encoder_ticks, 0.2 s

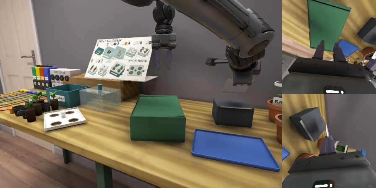R joints 8 42 -21 82 -25 1 119, 595 -310 194, 76 46 -46, 33 33 88, 0. L joints 84 -3 -109 80 -63 3 51, 406 -106 236, -9 -15 -98, 84 -54 0, 32. Torso joints 667. Base. Camera 3 -665 294, 46 86 -24, 88 -47 -2
2140,2526,1812,2980,1761,2057,3404,0,3000,2014,810,2960,1333,2084,2632,32,667,0,0,2048

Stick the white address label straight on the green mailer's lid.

2140,2525,1811,2981,1762,2056,3404,0,3000,2016,809,2963,1333,2083,2633,32,667,0,10,2031
